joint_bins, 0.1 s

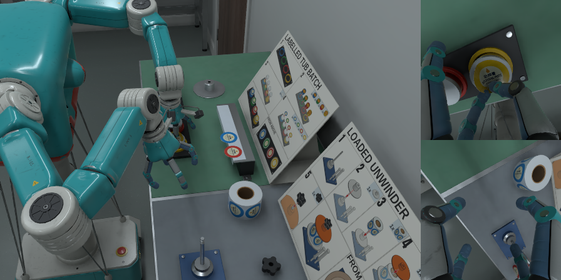R joints 42 81 -24 135 79 -96 131, 384 -349 157, 31 -6 -95, 29 -95 16, 93, tips 0 -53 123, 53 0 123, 0 53 123, -53 0 123. L joints 95 7 -84 74 -86 82 17, 396 -82 50, -3 6 -100, 36 -93 -7, 2, tips 0 6 121, 80 0 120, 0 -10 123, -83 0 119. Torso joints 390. Base. Camera 332 -1064 883, 14 74 -66, 98 -18 2

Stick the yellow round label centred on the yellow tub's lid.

128 128 128 128 128 128 128 188 128 128 128 128 128 128 128 128 128 128 128 128 128 128 128 128 128 129 128 25 128 130 128 131 128 126 128 126 128 125 128 125 128 128 128 128
